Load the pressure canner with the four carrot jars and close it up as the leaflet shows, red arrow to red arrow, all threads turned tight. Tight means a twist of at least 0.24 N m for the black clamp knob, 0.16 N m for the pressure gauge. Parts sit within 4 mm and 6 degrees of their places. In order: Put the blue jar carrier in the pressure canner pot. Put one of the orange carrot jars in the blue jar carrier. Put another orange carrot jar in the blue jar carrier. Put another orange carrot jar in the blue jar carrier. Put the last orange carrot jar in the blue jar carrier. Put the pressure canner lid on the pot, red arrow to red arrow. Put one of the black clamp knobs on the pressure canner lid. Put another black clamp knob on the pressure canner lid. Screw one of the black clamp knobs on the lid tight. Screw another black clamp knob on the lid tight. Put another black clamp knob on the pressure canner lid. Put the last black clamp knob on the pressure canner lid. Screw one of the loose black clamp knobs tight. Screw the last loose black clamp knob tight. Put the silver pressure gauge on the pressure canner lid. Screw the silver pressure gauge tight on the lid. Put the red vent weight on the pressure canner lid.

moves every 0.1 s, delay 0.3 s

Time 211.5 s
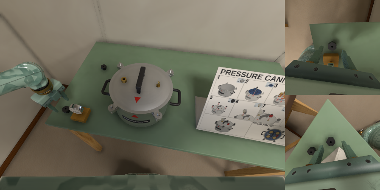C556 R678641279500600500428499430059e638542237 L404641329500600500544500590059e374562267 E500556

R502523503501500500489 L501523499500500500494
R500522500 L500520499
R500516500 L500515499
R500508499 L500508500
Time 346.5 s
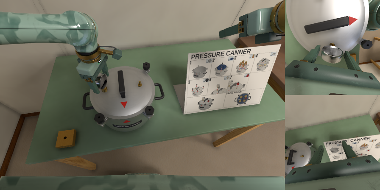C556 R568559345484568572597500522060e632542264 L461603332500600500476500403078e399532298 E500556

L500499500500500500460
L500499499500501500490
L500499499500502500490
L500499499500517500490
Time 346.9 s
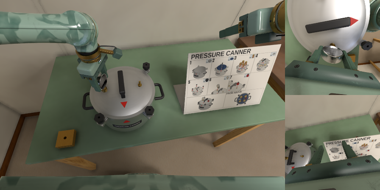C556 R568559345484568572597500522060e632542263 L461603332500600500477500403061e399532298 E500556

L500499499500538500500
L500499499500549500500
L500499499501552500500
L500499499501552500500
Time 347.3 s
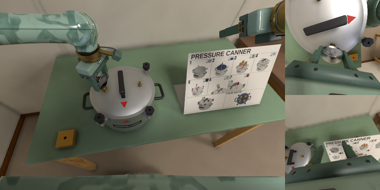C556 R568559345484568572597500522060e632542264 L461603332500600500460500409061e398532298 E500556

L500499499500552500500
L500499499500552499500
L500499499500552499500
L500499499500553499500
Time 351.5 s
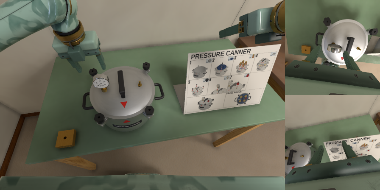C556 R568559345484568572597500522060e632542264 L455584335505599515599494508072e392550292 E500556

L475473513522510500496
L474472512522509501500
L476473511521508501500
L481478509517506501500
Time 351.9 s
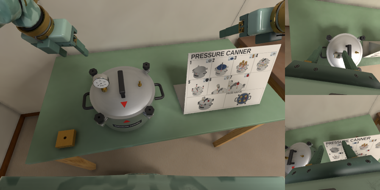C556 R568558345484568572597500522060e632542264 L444572340512589544599491490065e381554282 E500556

L487485506513504501500
L493492503507502501500
hold
hold
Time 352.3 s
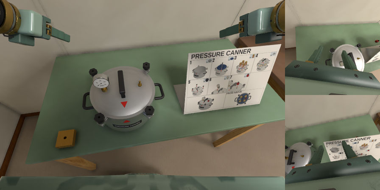C556 R568558345484568572597500522060e632542264 L434561345518572567597498477061e374556270 E500556

hold
hold
B500499501
B500496506
B501490515
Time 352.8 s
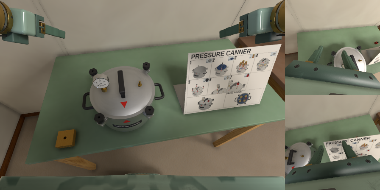C556 R568558345484568572597500522060e632542264 L433559346518568571597500475061e372556267 E500556

B502482527
B503475538
B504469547
B505464554
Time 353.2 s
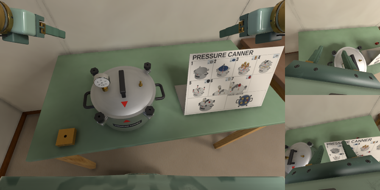C556 R568558345484568572597499522060e632542262 L433559346518568571597500475061e373556269 E500556

B506459562
B507454570
B507451574
B508448577
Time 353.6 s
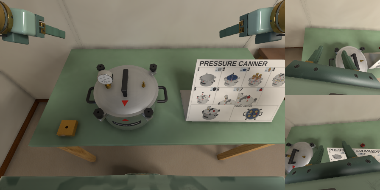C556 R568558345484568572597499522060e631542260 L433559346518568571597500475061e372556270 E500556

B508448579
B508448580
B508448579
B508449577
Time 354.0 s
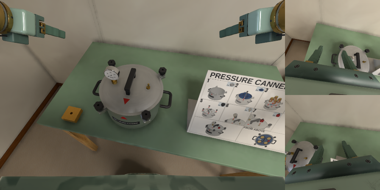C556 R568558345484568572597500522060e630542260 L433559346518568571597500475061e371556271 E500556

B507452572
B507456567
B506460561
B505465553
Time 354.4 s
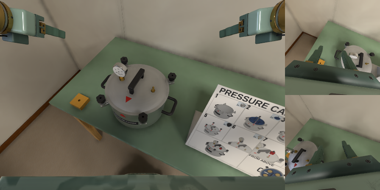C556 R568558345484568572597500522060e630542260 L433559346518568571597500475061e371556271 E500556

B504470544
B503477535
B502483526
B501491514
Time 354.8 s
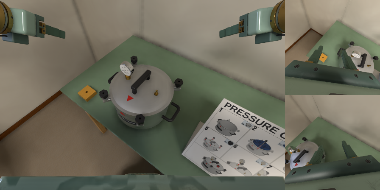C556 R568558345484568571597500522060e631542262 L433559346518568571597500475061e371556269 E500556

hold
hold
hold
hold
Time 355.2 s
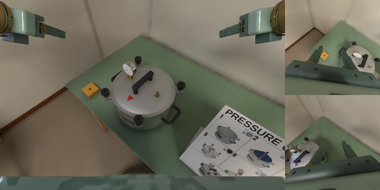C556 R568558345484568571597500522060e631542263 L433559346518568571597500475061e372556267 E500556

hold
R508504493500507500500
R517509486500516500500
R527514481500523500500
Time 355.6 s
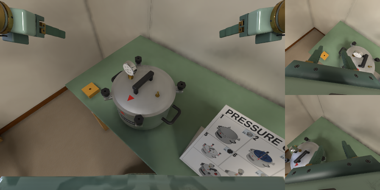C556 R568558345484568572597500522060e632542264 L433559346518568571597500475061e372556267 E500556

R533518480500528500500
R536519485499530500500
R537519489499530500500
R536519487499530499500
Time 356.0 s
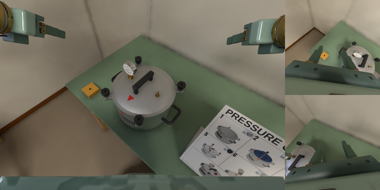C556 R577563339503568573600500496060e633542260 L433559346518568571597500475061e373556267 E500556

R536519482499531499500
R535519477500532500500
R534519473500531500500
R534519468499531500500
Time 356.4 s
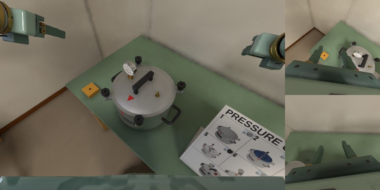C556 R592572333534569564589500454060e634543258 L433559346518568571597500475061e372556267 E500556

R533519464499531500500
R532519460499531500500
R530519457499531500500
R528519453499531500500
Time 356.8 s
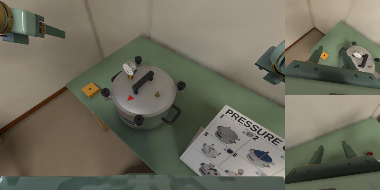C556 R607580321558569543559501419060e634544257 L433559346518568571597500475061e372556267 E500556

R526520452499530500500
R525520453499530500500
R524521457499531500500
R523525463500531501500
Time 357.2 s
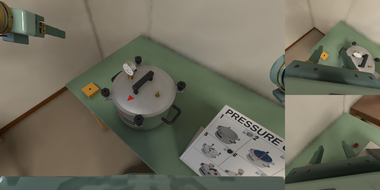C556 R619588302571570513518500402060e636542251 L433559346518568571597500475061e372556267 E500556

R523530468500531501500
R520537473500530501500
R515543477500529500500
R509547484500527500500
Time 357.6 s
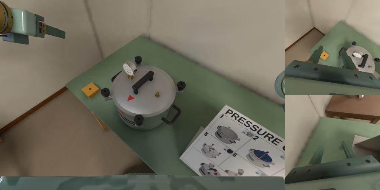C556 R629598285569570481473500404060e638541244 L433559346518568571597500475061e373556267 E500556

R505550488500525501500
R501550493500521501500
R498549496501518501500
R497539498501513500500
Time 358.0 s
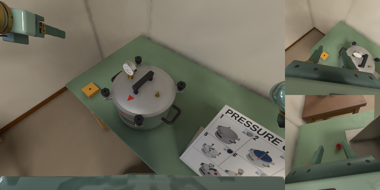C556 R635618276554570454435500424060e637544246 L433559346518568571597500475061e372556267 E500556

R498528499501509500500e494510513
R499514499501505501500
hold
hold
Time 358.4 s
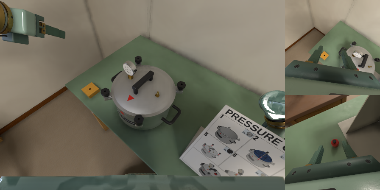C556 R634637274541570442419500442060e634552254 L433559346518568571597500475061e372556267 E500556

hold
hold
hold
hold
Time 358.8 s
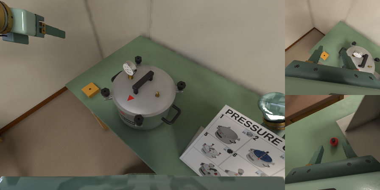C556 R634639274539571441417500444060e633553256 L433559346518568571597500475061e372556267 E500556

R502510494
R505521489500500500495
R507527485
R509527483501500500493
R508522485
R507514489
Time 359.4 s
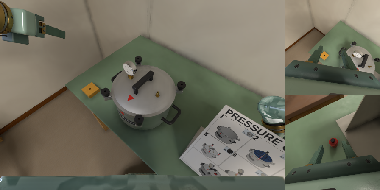C556 R635643272539571441417500444055e633555256 L433559346518568571597500475061e373556267 E500556

R504507494
hold
R500500499
R500499499500500500460
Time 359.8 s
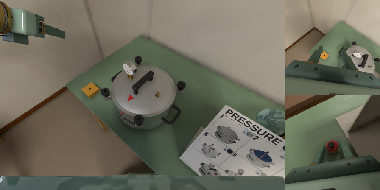C556 R639653266539571441417500444048e632558255 L433559346518568571597500475061e372556267 E500556

R500499500500500500460
R500500500500500500463
hold
R500500500
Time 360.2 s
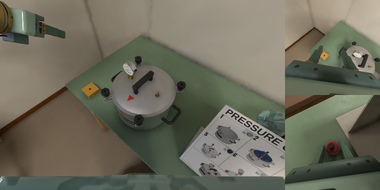C556 R639653265539571441417500444037e632558254 L433559346518568571597500475061e372556267 E500556

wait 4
R500486500500499499500
R500471500500497499500
R501457500500493500500
R501449501500489500500
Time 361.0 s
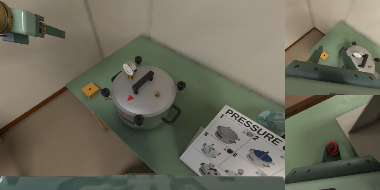C556 R639653265539571441417500444035e632558255 L433559346518568571597500475061e372556267 E500556

R502445501499487500500
R502444501499486500500
R502445501499485500500
R502445502499485499500
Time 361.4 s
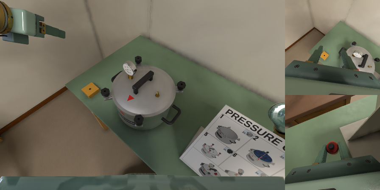C556 R639634266547571448425501434035e636549247 L433559346518568571597500475061e372556267 E500556

R501445502499485499500
R500445503499484499500
R498447508499481499500
R495451516499477500500
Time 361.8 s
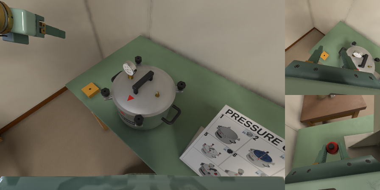C556 R640610267557571459441501419035e639539234 L433559346518568571597500475061e372556267 E500556

R495460531499474500500
R495468545499472499500
R489480553499471499500
R482488554500471500500
